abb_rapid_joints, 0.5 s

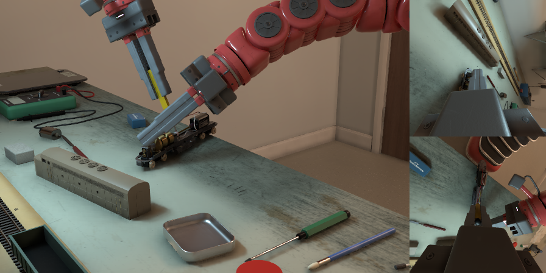R joints -13 28 22 -4 15 -31 121, 589 -255 946, -18 35 -92, -40 83 39, 10. L joints -28 9 -10 15 -49 -12 110, 654 -185 899, 79 -22 -57, 43 -45 78, 0. Torso joints 831. Camera 991 447 1140, -54 -78 -32, -82 58 -3
T_ROB_R: MoveAbsJ [-13.4,28.2,22.2,-3.6,15.3,-30.6,120.5], vmax, fine, tool0;
T_ROB_R: g_MoveTo 9.9;
T_ROB_L: MoveAbsJ [-27.9,8.9,-9.9,14.6,-48.6,-12.5,110.4], vmax, fine, tool0;
T_ROB_L: g_MoveTo 0.0;
Set_torso [830.8];

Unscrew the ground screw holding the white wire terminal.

T_ROB_R: MoveAbsJ [-12.5,28.0,21.4,-3.3,15.8,-30.8,121.4], vmax, fine, tool0;
T_ROB_R: g_MoveTo 0.5;
T_ROB_L: MoveAbsJ [-27.7,9.0,-9.9,14.5,-48.5,-12.5,110.2], vmax, fine, tool0;
